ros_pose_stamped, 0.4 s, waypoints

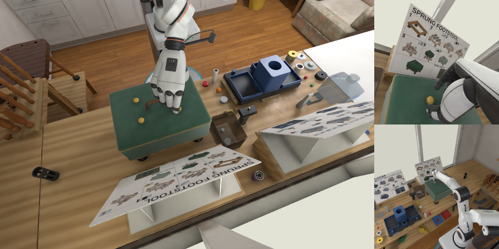R 765 -141 262, 9 -6 -99, 86 -49 11, 28, tips 21 32 177, 21 101 178, 9 62 105, -14 57 93, -30 55 85. Base. Camera 1123 -218 798, -44 13 -89, 33 94 -2
pose: {position: {x: 0.7648, y: -0.1406, z: 0.2625}, orientation: {x: 0.864, y: 0.500, z: 0.026, w: 0.050}}
gripper: {position: 0.0277}
thumb: {thumb_x: 0.0212, thumb_y: 0.0322, thumb_z: 0.1766}
index: {index_x: 0.0214, index_y: 0.1005, index_z: 0.1781}
middle: {middle_x: 0.0091, middle_y: 0.0617, middle_z: 0.1050}
ring: {ring_x: -0.0141, ring_y: 0.0574, ring_z: 0.0934}
little: {little_x: -0.0301, little_y: 0.0553, little_z: 0.0846}
base: {forward: 0.0000, left: 0.0000, turn_left: 0.000}

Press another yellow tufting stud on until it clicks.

pose: {position: {x: 0.7876, y: -0.1550, z: 0.2644}, orientation: {x: 0.865, y: 0.501, z: 0.005, w: 0.014}}
gripper: {position: 0.0269}
thumb: {thumb_x: 0.0214, thumb_y: 0.0325, thumb_z: 0.1768}
index: {index_x: 0.0212, index_y: 0.0999, index_z: 0.1780}
middle: {middle_x: 0.0087, middle_y: 0.0624, middle_z: 0.1046}
ring: {ring_x: -0.0142, ring_y: 0.0573, ring_z: 0.0933}
little: {little_x: -0.0302, little_y: 0.0560, little_z: 0.0839}
base: {forward: 0.0000, left: 0.0002, turn_left: 0.000}
